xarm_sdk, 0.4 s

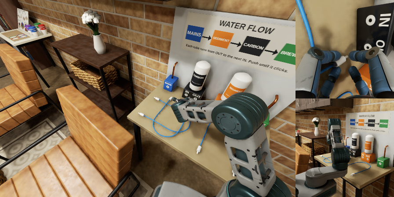R 610 181 29, 70 -17 -70, 31 -80 51, 32, tips 0 -26 157, 26 0 157, 0 26 157, -26 0 157. Base. Camera 12 201 656, 62 32 -72, 46 -89 0
arm.set_servo_cartesian([609.8, 181.2, 29.3, 143.8, -30.4, 41.7])
arm.set_gripper_position(172)
arm.move_thumb(0.0, -25.5, 157.5)
arm.move_index(25.9, 0.0, 157.3)
arm.move_middle(0.0, 25.9, 157.3)
arm.move_ring(-25.9, 0.0, 157.3)
base.move(0.0, 0.0, 0.0)

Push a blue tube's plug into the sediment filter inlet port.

arm.set_servo_cartesian([609.8, 181.3, 25.6, 143.8, -30.4, 41.7])
arm.set_gripper_position(123)
arm.move_thumb(0.0, -23.9, 157.7)
arm.move_index(17.9, 0.0, 157.4)
arm.move_middle(0.0, 17.9, 157.4)
arm.move_ring(-24.8, 0.0, 157.4)
